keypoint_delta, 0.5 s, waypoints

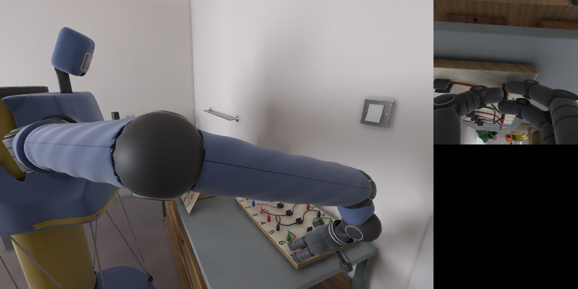R 273 531 543, -22 81 55, -93 0 -38, 0, tips 0 -15 159, 15 8 159, -15 -1 153. Base. Camera 566, 0 29 96, 100 1 0

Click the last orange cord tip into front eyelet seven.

R500512504500500500500500500t500503499i500501500m500503506 B500500500
